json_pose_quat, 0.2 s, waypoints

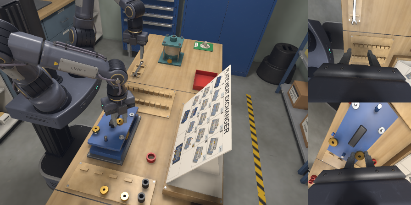R 428 -236 142, -1 -1 -100, 73 69 -1, 29. L 371 155 202, 0 0 -100, 100 0 0, 50. Base. Camera 668 -753 756, -15 72 -67, 97 24 4
{"right": {"position": [0.428, -0.236, 0.142], "rotation": [0.003, -0.396, -0.918, 0.007], "gripper": 0.029}, "left": {"position": [0.371, 0.155, 0.202], "rotation": [0.001, 0.706, 0.708, 0.001], "gripper": 0.050}, "base": [0.000, 0.000, 0.000]}

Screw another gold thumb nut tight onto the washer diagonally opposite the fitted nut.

{"right": {"position": [0.435, -0.193, 0.142], "rotation": [0.003, -0.171, -0.985, 0.003], "gripper": 0.000}}
